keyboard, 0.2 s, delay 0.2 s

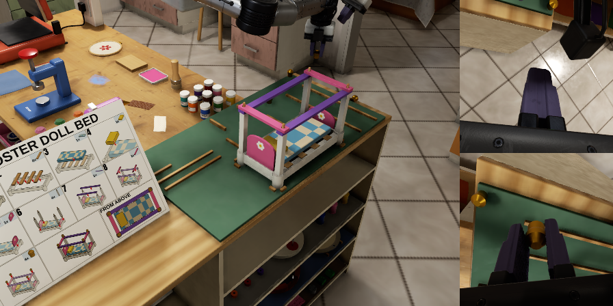R 307 689 1427, 1 100 -1, 96 -1 -27, 21. L 404 615 1531, -54 79 -28, -67 -21 71, 0. Base. Camera 817, 0 63 78, 100 -1 0

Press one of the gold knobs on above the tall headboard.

R> a5 r42 s15 x21
